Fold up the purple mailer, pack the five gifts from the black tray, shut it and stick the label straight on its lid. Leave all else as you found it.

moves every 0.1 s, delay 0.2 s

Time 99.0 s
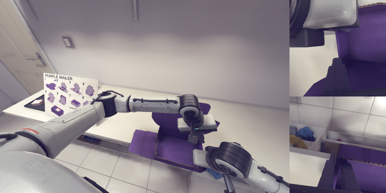C538 R566635293514595526403508524014e611584226 L569616311548588502414547521000e463567321 E526538

R501501500
hold
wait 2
L500507500
L500513500e499503499
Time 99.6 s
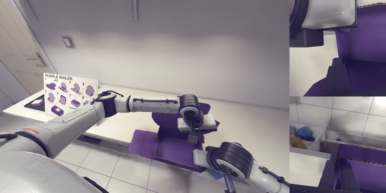C538 R566635293514595527403507524012e611584225 L569616311548588502414547521000e463567321 E526538

L500516500e499503499
L500515501
L499517500
L498521498
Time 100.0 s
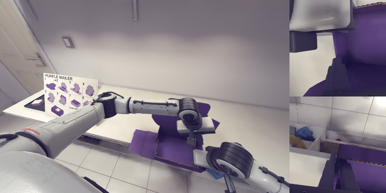C538 R566635293514595527403507524013e611584225 L569620311549587502415547522000e463568321 E526538

L498522498
hold
hold
hold
